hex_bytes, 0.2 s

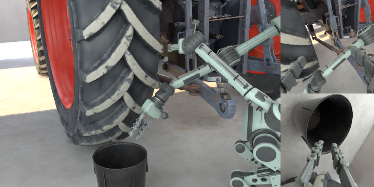R -46 546 1196, -61 76 -22, -67 -64 -38, 24. L 181 173 1188, 4 21 98, 100 1 -4, 116. Camera 885, -1 29 96, 100 4 0

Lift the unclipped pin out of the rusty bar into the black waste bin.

7ED99E75177381692ACB0800800800800800800000
